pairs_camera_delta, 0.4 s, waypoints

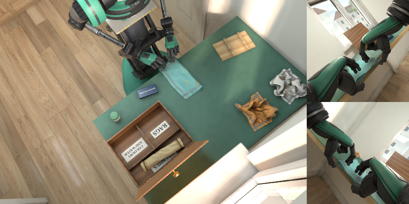R 46 -220 1556, 62 51 60, 64 11 -76, 36, tips 15 21 124, 24 72 125, 6 72 125, -10 40 66, -21 39 59. L 111 -267 1567, 20 81 55, -5 -55 83, 35, tips 15 -22 124, 24 -73 125, 6 -72 125, -10 -40 66, -22 -39 60. Base. Camera 2203, -12 -33 -93

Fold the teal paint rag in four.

R: position x=+2 y=+5 z=+13 rotation rx=+0.0 ry=-0.1 rz=-0.1 grip=+1 thumb thumb_x=+0 thumb_y=+0 thumb_z=+0 index index_x=+0 index_y=-1 index_z=+0 middle middle_x=+0 middle_y=-1 middle_z=+0 ring ring_x=+0 ring_y=+0 ring_z=+0 little little_x=+1 little_y=+0 little_z=+0 | L: position x=+2 y=+5 z=+13 rotation rx=+0.1 ry=+0.1 rz=+0.0 grip=+1 thumb thumb_x=+0 thumb_y=+0 thumb_z=+0 index index_x=+0 index_y=+0 index_z=+0 middle middle_x=+0 middle_y=+0 middle_z=+0 ring ring_x=+0 ring_y=+0 ring_z=+0 little little_x=+1 little_y=+0 little_z=-1 | base forward=+0 left=+0 turn_left=+0.0
